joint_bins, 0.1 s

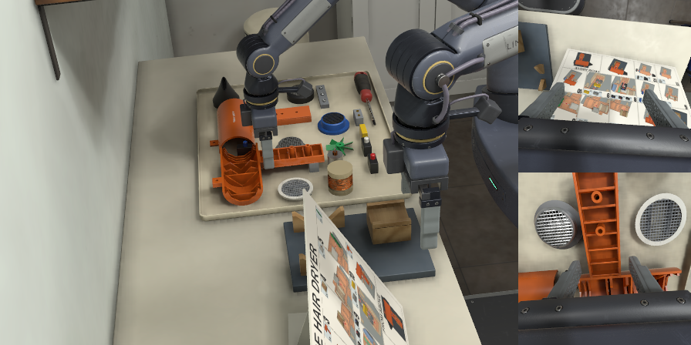R joints -11 58 -10 72 -14 53 14, 585 -147 812, 0 0 -100, 0 100 0, 66. L joints 14 8 -5 83 -18 82 -18, 404 425 1079, 0 0 -100, 0 100 0, 110. Torso joints 483. Base. Camera 617 1322 1810, -1 -81 -58, -99 7 -9

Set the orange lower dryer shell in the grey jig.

128 128 128 128 128 128 128 154 128 128 128 128 128 128 128 255 128 128 128 128
